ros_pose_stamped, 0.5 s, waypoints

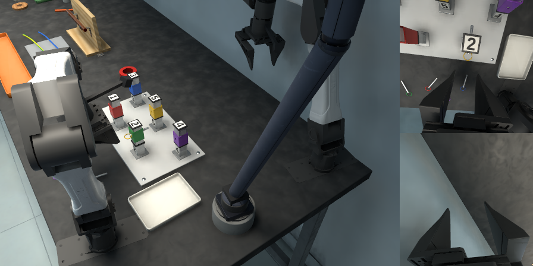R 397 -294 121, 5 1 -100, 5 100 1, 75. L 270 211 114, 2 -20 -98, -99 -13 1, 46. Camera -415 258 733, 67 -28 -69, -38 -92 0
right_pose: {position: {x: 0.3973, y: -0.2941, z: 0.1214}, orientation: {x: 0.025, y: 0.999, z: 0.007, w: 0.023}}
right_gripper: {position: 0.0750}
left_pose: {position: {x: 0.2703, y: 0.2106, z: 0.1137}, orientation: {x: 0.747, y: -0.657, z: 0.071, w: 0.069}}
left_gripper: {position: 0.0460}

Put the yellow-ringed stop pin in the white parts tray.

left_pose: {position: {x: 0.2669, y: 0.2077, z: 0.1137}, orientation: {x: 0.754, y: -0.650, z: 0.071, w: 0.067}}
left_gripper: {position: 0.0430}
